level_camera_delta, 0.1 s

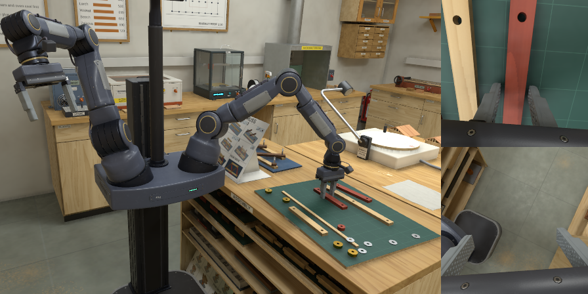R -421 234 891, 36 91 -20, -48 0 -88, 110. L 472 651 1314, 0 100 -1, -91 0 -41, 36. Base. Camera 675, 1 33 94, 100 -4 0

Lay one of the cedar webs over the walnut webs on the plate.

R500500500 L500500500500500500477 B500500500
